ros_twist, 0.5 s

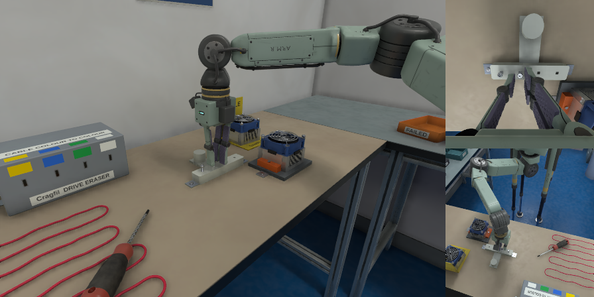R 775 39 852, 0 1 -100, 9 -100 -1, 18. Base. Camera 314 400 1128, 71 -59 -40, -64 -77 1

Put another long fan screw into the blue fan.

twist: {linear: {x: 0.000, y: 0.000, z: -0.001}, angular: {x: 0.00, y: 0.00, z: 0.00}}
gripper: {position: 0.007}
cmd_vel: {linear: {x: 0.000, y: 0.000}, angular: {z: 0.000}}
